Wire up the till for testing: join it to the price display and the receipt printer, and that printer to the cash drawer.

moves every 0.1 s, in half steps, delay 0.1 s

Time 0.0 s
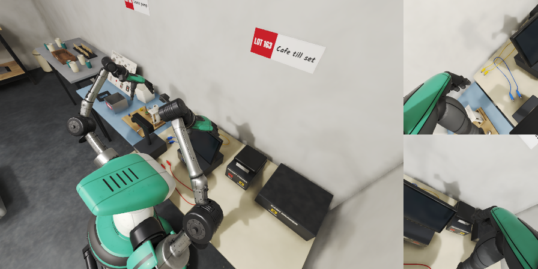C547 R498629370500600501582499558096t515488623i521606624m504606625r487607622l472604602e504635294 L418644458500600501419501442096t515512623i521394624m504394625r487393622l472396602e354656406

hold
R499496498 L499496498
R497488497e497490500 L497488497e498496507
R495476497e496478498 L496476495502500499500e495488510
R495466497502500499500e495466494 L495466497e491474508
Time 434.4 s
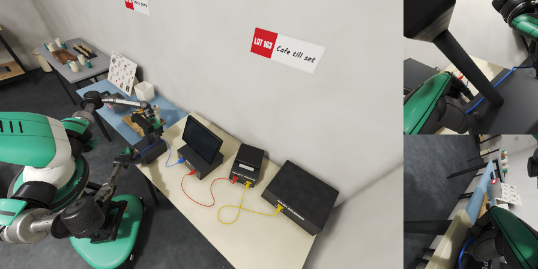C547 R400728406534586539424500565000t514536625i518549622m506544571r490541562l479540556e411647299 L431711436517593469449536579014t514473623i515432626m506456574r490460566l478461559e332673480

R510496507t500489499i496526503r500500502l500500502
Rt500496499i496524502
Ri495524502r500499502 Lt506519502
Rt500499500i495524502l500500501 Lt505519502
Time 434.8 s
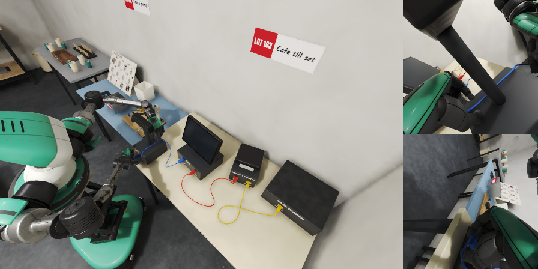C547 R401728405534585539424500565015t515522624i517562623m506544574r490541564l478540558e411647298 L432711437516593468449535578013t518472624i515432626m506456574r490460566l478461559e333673480

R502502504i500499501 Lt504520502
Rt500500501i502490500l500499501
Rt500501500i502489500 Lt503522502
Ri501494500 Lt502522502
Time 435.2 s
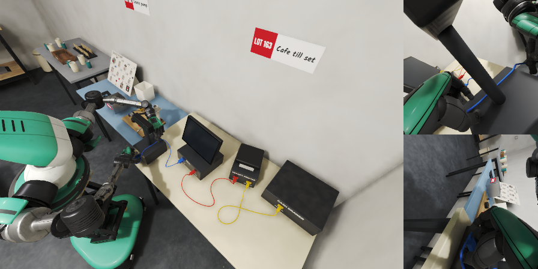C547 R401727406535585540425500566024t515521624i514578626m506544574r490540566l478539559e411647299 L432711437516593468449536578012t518471624i515432626m506456574r490460566l478461559e332673480

Lt502522502
Lt502522502
Ri500499500 Lt502522502
R503492500 L498524496t501523502
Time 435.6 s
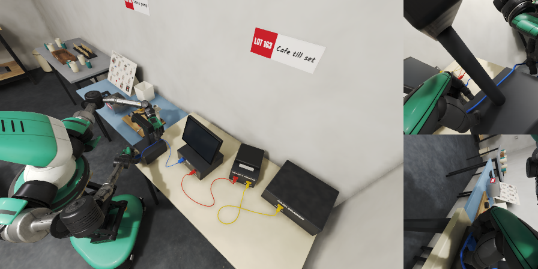C547 R401727406535585540425500566020t515522624i515572626m506544574r490540566l478539560e411646299 L432711437516593468449536578013t517472623i515432626m506456574r490460566l478461559e332673480

R503480500 L500516497
R500466500 L498502499
R498458499 L499488502t501522502
R498464499 L498474503t500520502
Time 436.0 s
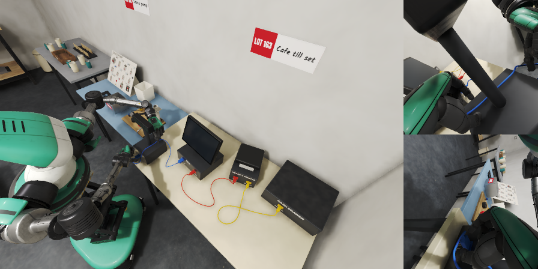C547 R401722406535585540425500566020t515522624i515572626m506544574r490540566l478539560e410645297 L432710436515593467449536578019t517478625i515432626m506456574r490460566l478461559e333673480

R497474500e494484495 L498466503t499511500
R498488499e497492498 L499468502t498490500
Re499498502 L502478501t498482499
R500502500 Lt499483499
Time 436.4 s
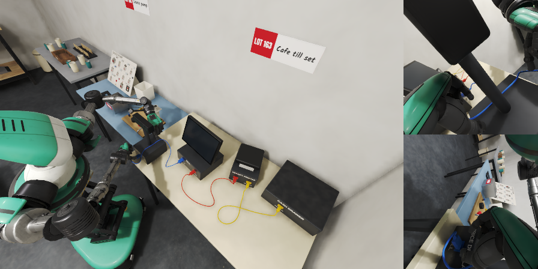C547 R401717406535585540425500566020t515522624i515572626m506544574r490540566l478539560e409642295 L431704437516593467449536578029t516488626i515432626m506456574r490460566l478461559e332672480

hold
L500500500
hold
hold
hold
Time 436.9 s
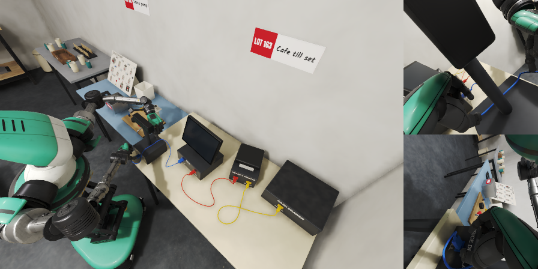C547 R401717406534585540425500566020t515522624i515572626m506544574r490540566l478539560e409642295 L432704437515593467449536578016t515475625i515432626m506456574r490460566l478461559e332672480

R498500499
R497500498
hold
R498500499
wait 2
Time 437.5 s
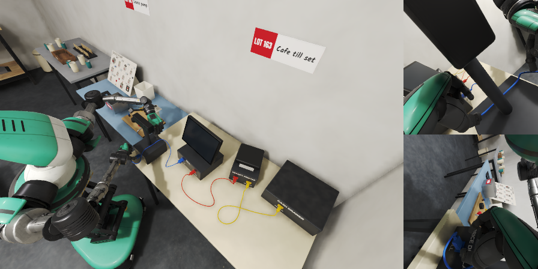C547 R401717405534585540425500566020t515522624i515572626m506544574r490540566l478539560e409642295 L432704436515593467449536578016t515475625i515432626m506456574r490460566l478461559e332672480

R497490488i500498500 L501484506t500501499i500498499
R493476472500498503500t501507499i501492498m500500499r500500499l501500499 L502464514
R487456450504498505500t500501500i500498500m499500500r499500500l501500500 L504436525
R483444430505498506500t500505499i500494499 L504412535
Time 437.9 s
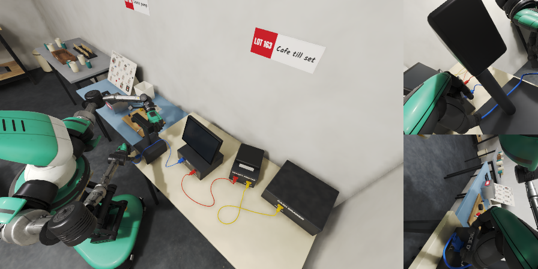C547 R399713402533585541424498565015t515525624i516567625m506543574r490540565l479539559e408642291 L432699439515593467449536578017t516476624i515431625m506456574r490460566l478461559e333672480

R481446406t501512497i502487497m500500497r500500498l500501498e470498390 L503400540
R479460392t500499501i500502501m501500500r500500501l500501500e456498382 L504404538
R482482394498502499500i499506501m500500501 L503424530
R486500405495502496500t499492502m500500502l500500501 L503452520
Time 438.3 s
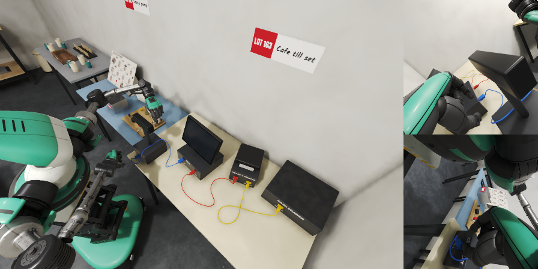C547 R395704384531585543424495565004t516532622i517560624m506543572r490540565l479539558e402642269 L433680446516593467449537578018t515476624i515430625m506456574r490460566l478461559e337671481

R491510428494502495500 L502478511
R495512454494500495500e472500464 L500494503
R498510479
R499504494498500499500 L500500500
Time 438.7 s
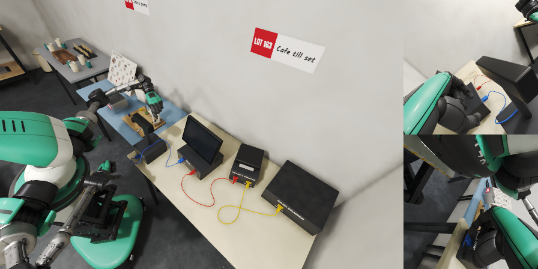C547 R393705368534585540424499565016t515525624i515569625m506543574r490540566l478540559e394644254 L433674449515593467449536578018t515476624i515430625m506456574r490460566l478461559e340670481

hold
hold
E499499
E482492
E453480
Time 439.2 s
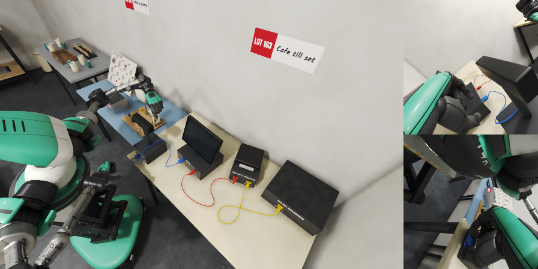C547 R393705368534585540424500566017t515525624i515569625m506543574r490540566l478540559e393643253 L433674449515593467449536578018t515476624i515430625m506456574r490460566l478461559e340670481

E418467
E391456
E379451
E386453
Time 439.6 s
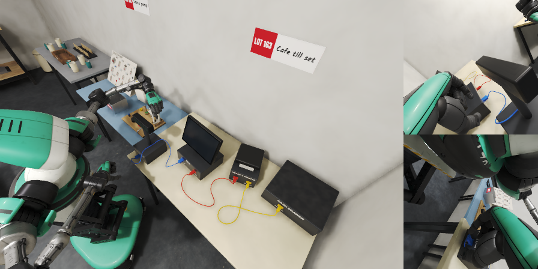C547 R393705368534585540425500566017t515525624i515569625m506543574r490540566l478540559e393643253 L433674449515593467449536578018t515476624i515430625m506456574r490460566l478461559e340670481

E410463
E445477
hold
hold
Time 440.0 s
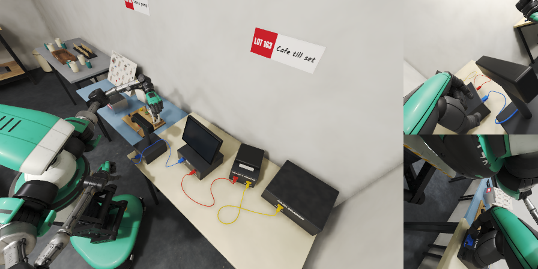C547 R393705368534585540425500566017t515525624i515569625m506543574r490540566l478540559e393643253 L433674449515593467449536578018t515476624i515430625m506456574r490460566l478461559e340670481

hold
hold
hold
hold
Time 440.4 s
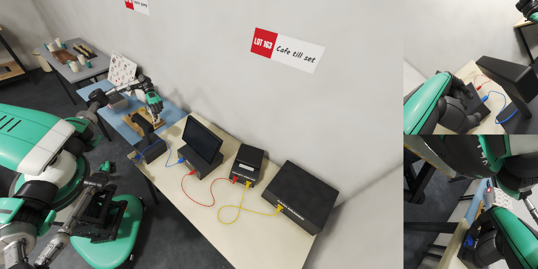C547 R393705368534585540425500566017t515525624i515569625m506543574r490540566l478540559e393643253 L433674449515593467449536578018t515476624i515430625m506456574r490460566l478461559e340670481

hold
hold
hold
hold
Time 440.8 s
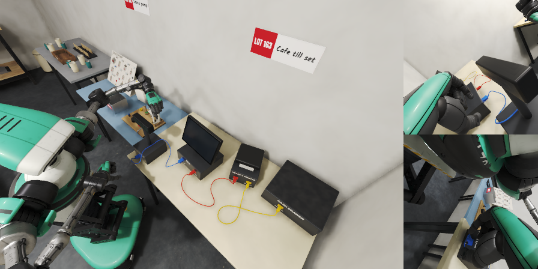C547 R393705368534585540425500566017t515525624i515569625m506543574r490540566l478540559e393643253 L433674449515593467449536578018t515476624i515430625m506456574r490460566l478461559e340670481

hold
hold
hold
hold
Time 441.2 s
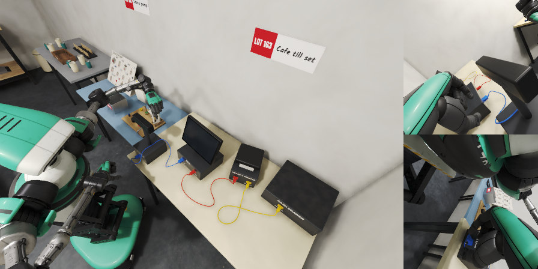C547 R393705368534585540425500566017t515525624i515569625m506543574r490540566l478540559e393643253 L433674449515593467449536578018t515476624i515430625m506456574r490460566l478461559e340670481

done
